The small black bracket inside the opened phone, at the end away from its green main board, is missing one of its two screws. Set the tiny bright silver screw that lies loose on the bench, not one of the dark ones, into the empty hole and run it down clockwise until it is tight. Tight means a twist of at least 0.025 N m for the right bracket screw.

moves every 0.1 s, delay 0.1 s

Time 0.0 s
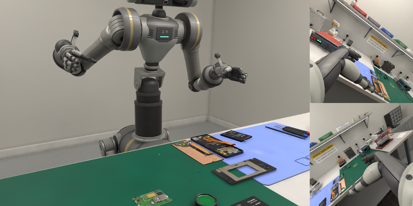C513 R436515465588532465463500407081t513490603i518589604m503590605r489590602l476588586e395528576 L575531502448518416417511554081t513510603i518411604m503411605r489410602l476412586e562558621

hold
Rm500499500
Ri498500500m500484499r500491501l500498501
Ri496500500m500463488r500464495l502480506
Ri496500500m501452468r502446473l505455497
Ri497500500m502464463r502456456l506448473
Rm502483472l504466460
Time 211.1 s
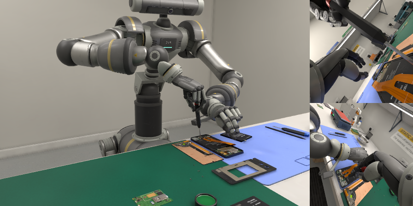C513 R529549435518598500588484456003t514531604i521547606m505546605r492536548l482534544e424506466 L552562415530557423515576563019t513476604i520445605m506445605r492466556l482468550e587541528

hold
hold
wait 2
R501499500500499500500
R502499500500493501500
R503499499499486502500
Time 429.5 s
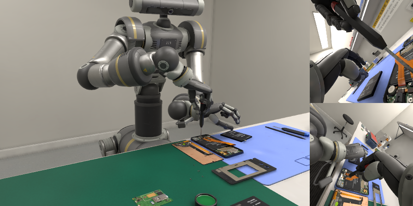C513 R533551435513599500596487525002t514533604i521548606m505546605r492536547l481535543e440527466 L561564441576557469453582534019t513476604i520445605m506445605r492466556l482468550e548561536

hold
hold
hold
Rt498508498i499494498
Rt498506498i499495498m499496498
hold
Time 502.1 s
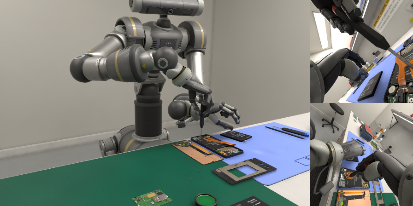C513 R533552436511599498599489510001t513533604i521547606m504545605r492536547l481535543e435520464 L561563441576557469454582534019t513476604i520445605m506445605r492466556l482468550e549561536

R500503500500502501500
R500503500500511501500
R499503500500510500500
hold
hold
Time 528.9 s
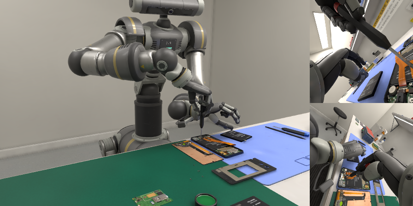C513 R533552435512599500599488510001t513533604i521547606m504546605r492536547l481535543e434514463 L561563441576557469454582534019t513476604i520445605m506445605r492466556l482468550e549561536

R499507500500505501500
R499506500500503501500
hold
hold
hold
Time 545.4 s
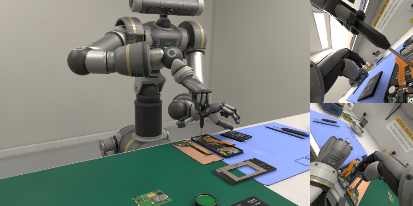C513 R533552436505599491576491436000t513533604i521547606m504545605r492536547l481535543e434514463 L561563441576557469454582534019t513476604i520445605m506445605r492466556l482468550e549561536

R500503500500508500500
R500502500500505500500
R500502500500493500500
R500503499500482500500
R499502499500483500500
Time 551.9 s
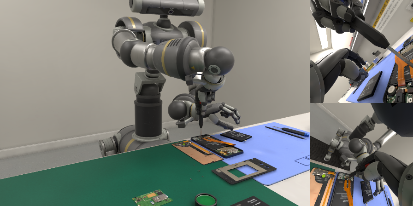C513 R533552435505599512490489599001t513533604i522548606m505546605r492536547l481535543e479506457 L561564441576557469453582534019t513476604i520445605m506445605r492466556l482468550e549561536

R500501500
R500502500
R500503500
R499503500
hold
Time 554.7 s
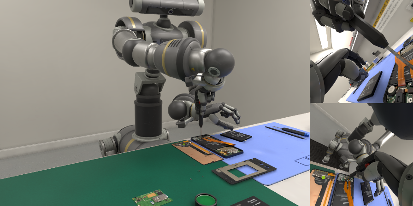C513 R533551435504599515490485598001t513533603i521548606m504545605r492536547l481535543e481506458 L561564441576557469453582534019t513476604i520445605m506445605r492466556l482468550e549561536

hold
R500500500
hold
hold
Rt500511497
hold
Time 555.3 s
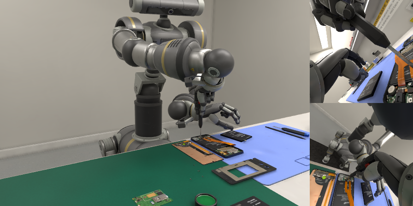C513 R532552435504599515490485598001t513533603i521548606m504545605r492536547l481535543e481506458 L561564441576557469453582534019t513476604i520445605m506445605r492466556l482468550e549561536

hold
hold
hold
hold
hold
R502500498
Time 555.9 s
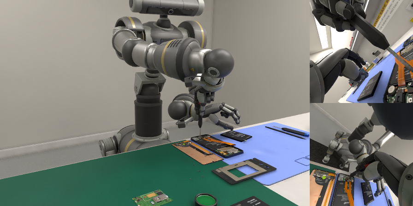C513 R532552435504599515490485598001t513533604i521548606m504545605r492536547l481535543e481506458 L561564441576557469453582534019t513476604i520445605m506445605r492466556l482468550e549561536

R504500496
Re508494502
hold
hold
hold
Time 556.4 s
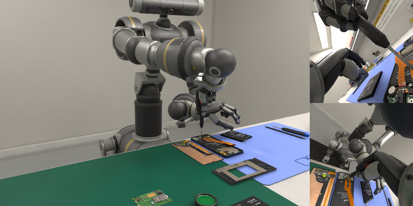C513 R533551434504599515490485598001t513533604i521548606m504545605r492536547l481535543e484504459 L561563441576557469454582534019t513476604i520445605m506445605r492466556l482468550e549561536

hold
hold
R499500499
hold
hold
hold
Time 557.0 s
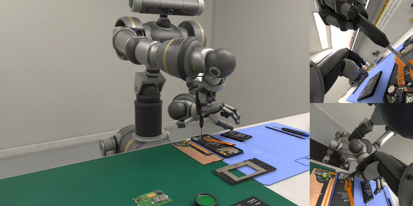C513 R533551433504599515490485598001t513533604i521548606m504545605r492536547l481535543e484504459 L561564441576557469453582534019t513476604i520445605m506445605r492466556l482468550e549561536

hold
R499501500
R498501500t499511496i498492497m500495498
hold
hold
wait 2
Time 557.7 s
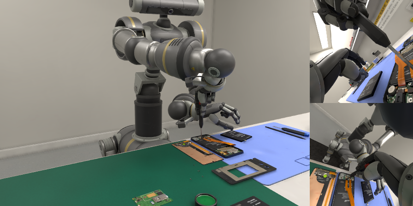C513 R533552434504599515490485598001t512533604i521548606m504545605r492536547l481535543e483504458 L561564441576557469453582534019t513476604i520445605m506445605r492466556l482468550e549561536

R499501499
hold
hold
hold
R500500500
R500498501
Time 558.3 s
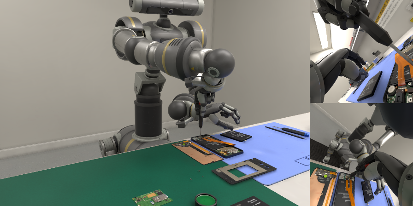C513 R532552433504599516490485598001t512533604i521547606m504545605r492536547l481535543e483504458 L561564441576557469453582534019t513476604i520445605m506445605r492466556l482468550e549561536

R501498502498500501500
R502498503496500502500
R503499504496500503500
R503500504496500503500
hold
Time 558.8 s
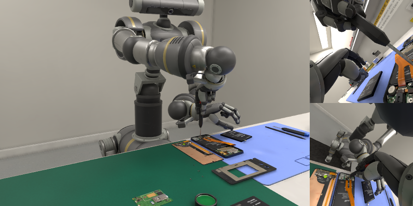C513 R533551434501599511490489599001t512533604i521547606m504546605r492536547l481535543e481504458 L561563441576557469454582534019t513476604i520445605m506445605r492466556l482468550e549561536

hold
hold
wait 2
R501500500
hold
R501499500
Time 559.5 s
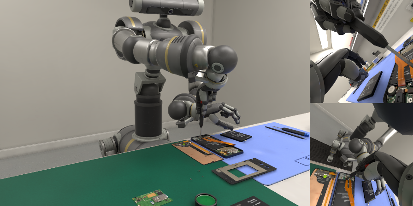C513 R534551435500600509491491599001t512533604i521547606m504546605r492536547l481535543e481504458 L561564441576557469454582534019t513476604i520445605m506445605r492466556l482468550e549561536

hold
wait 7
R500501501
Rt501511496m501494497
hold
hold
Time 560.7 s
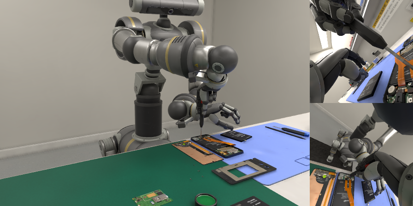C513 R534551435500600509490491599001t512533604i521547606m504546605r492536547l481535543e481504458 L561564441576557469453582534019t513476604i520445605m506445605r492466556l482468550e549561536

hold
hold
R501501499
hold
R500500500
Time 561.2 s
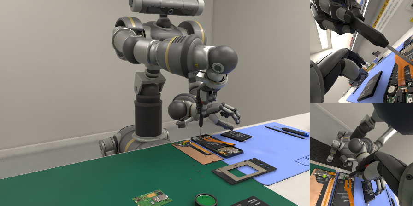C513 R534551435500600509491491599001t513533604i522548606m505546605r492536547l481535543e482504458 L561564441576557469454582534019t513476604i520445605m506445605r492466556l482468550e549561536

hold
hold
hold
R501500501
hold
R501500501
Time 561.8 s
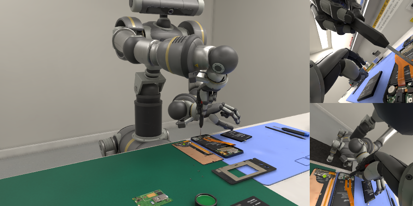C513 R534551435500600509491491599001t513533604i522548606m505546605r492536547l481535543e482504458 L561564441576557469453582534019t513476604i520445605m506445605r492466556l482468550e549561536

hold
hold
hold
R501501500
hold
hold
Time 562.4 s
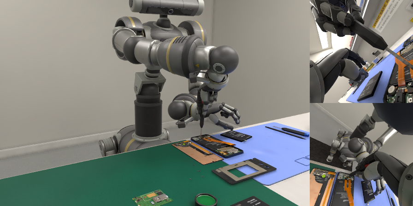C513 R535552435500600509491491599001t513533604i522548606m505546605r492536547l481535543e482504458 L561564441576557469453582534019t513476604i520445605m506445605r492466556l482468550e549561536

Ri498493497m499493496
hold
hold
Rt500511495i498494498m500495497
hold
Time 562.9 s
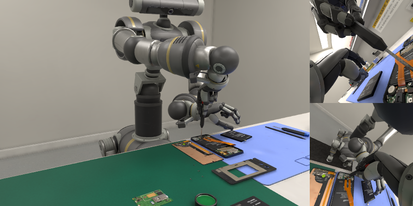C513 R535552435500600509491491599001t513533604i522548606m504545605r492536547l481535543e482504458 L561564441576557469453582534019t513476604i520445605m506445605r492466556l482468550e549561536

hold
hold
hold
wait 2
R499499500
R498499500
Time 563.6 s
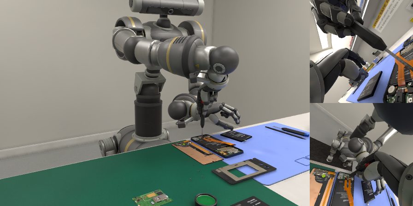C513 R535552435500600509491491599000t513534603i522548606m504545605r492536547l481535543e482504458 L561564441576557469453582534019t513476604i520445605m506445605r492466556l482468550e549561536

R498500500
hold
hold
hold
R499500501
Ri497492498
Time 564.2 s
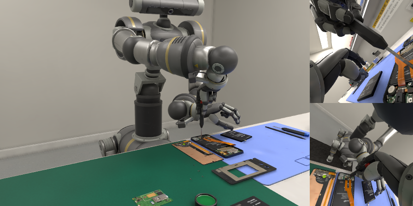C513 R534552435500600509491491599000t513534603i522548606m504545605r492536547l481535543e481504458 L561564441576557469453582534019t513476604i520445605m506445605r492466556l482468550e549561536

hold
hold
hold
R500500501
hold
hold
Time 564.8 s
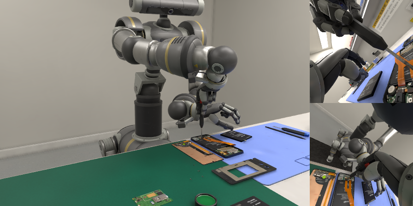C513 R534552436500600509490491599001t513534603i521548606m504545605r492536547l481535543e481504458 L561564441576557469453582534019t513476604i520445605m506445605r492466556l482468550e549561536

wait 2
R499500499502500501500t500511496i497491497m500494497
R499500498503500501500
R500500497504500500500
R500499497503500500500e509496502
R500499499502500500500e505496501
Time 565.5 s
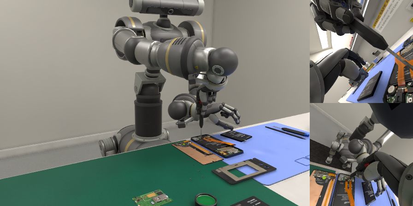C513 R533552435499599513491487599001t513533604i521548606m504545604r492536547l481535543e483504458 L561564441576557469453582534019t513476604i520445605m506445605r492466556l482468550e549561536

Re502498500
hold
R500500499
hold
hold
hold
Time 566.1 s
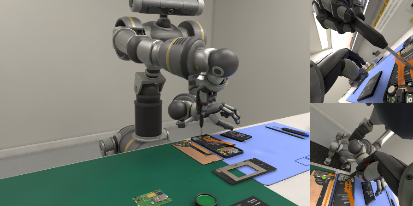C513 R533551435499599515491485598001t513533604i521548606m504545604r492536547l481535543e485503459 L561564441576557469453582534019t513476604i520445605m506445605r492466556l482468550e549561536

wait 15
Rt499511496i498491496m501495498
hold
hold
hold
hold
Rt502513495i497491497m500494497
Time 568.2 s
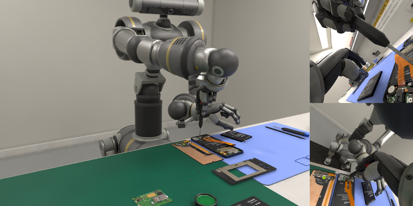C513 R533551435499599515491485598001t512533604i522547606m505546605r492536547l481535543e485503459 L561564441576557469453582534019t513476604i520445605m506445605r492466556l482468550e549561536

R501500500
hold
hold
hold
R501501500
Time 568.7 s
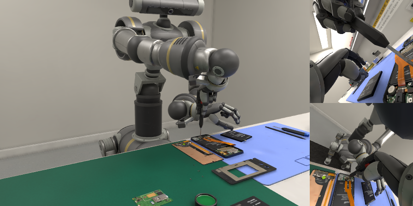C513 R534551435499599515491485598001t513533604i522547606m505546605r492536547l481535543e485503459 L561564441576557469453582534019t513476604i520445605m506445605r492466556l482468550e549561536

R503501501
hold
hold
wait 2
R501500500
hold
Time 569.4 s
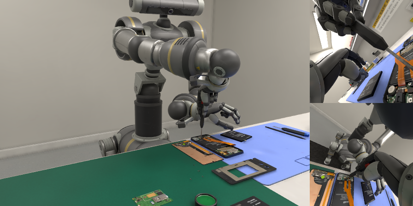C513 R534552435499599515491485598001t513533604i522547606m505546605r492536547l481535543e486503459 L561564441576557469453582534019t513476604i520445605m506445605r492466556l482468550e549561536

hold
Rt500512495
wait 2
R500499500
R499499500
hold
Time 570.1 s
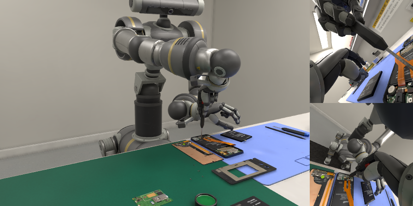C513 R535552435499599515491485598001t513533603i522547606m505546605r492536547l481535543e486503459 L561564441576557469453582534019t513476604i520445605m506445605r492466556l482468550e549561536

hold
hold
hold
R499500500
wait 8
R500502500
